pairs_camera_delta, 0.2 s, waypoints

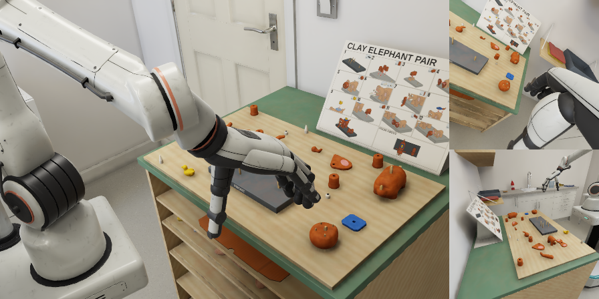R 54 103 749, 11 85 52, 86 -34 38, 136, tips 21 -15 175, 30 148 177, 6 149 178, -18 150 173, -40 147 146. Base. Camera 730, -11 -85 -52

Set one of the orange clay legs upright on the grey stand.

grip=-17 index index_x=-6 index_y=+0 index_z=+0 middle middle_x=+1 middle_y=-63 middle_z=-21 ring ring_x=+1 ring_y=-59 ring_z=-9 little little_x=+2 little_y=-31 little_z=+9
